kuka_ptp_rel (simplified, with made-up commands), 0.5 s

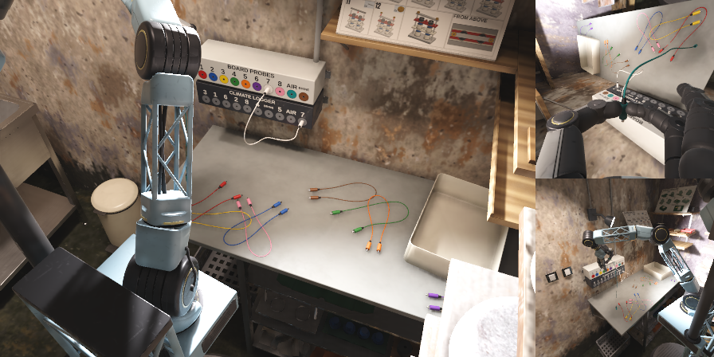R joints -19 33 44 70 -53 110 -45, 637 351 563, 21 -59 -78, -11 78 -62, 4, tips 0 -16 157, 30 94 176, 0 11 160, -30 95 176. Torso joints 595. Base. Camera -249 -486 1239, 59 37 -72, 52 -85 -2

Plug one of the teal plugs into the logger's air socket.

PTP_REL {A1 -0.24, A2 -2.69, A3 -3.74, A4 3.43, A5 0.76, A6 -1.92, A7 -1.71}
GRIP(0.0)
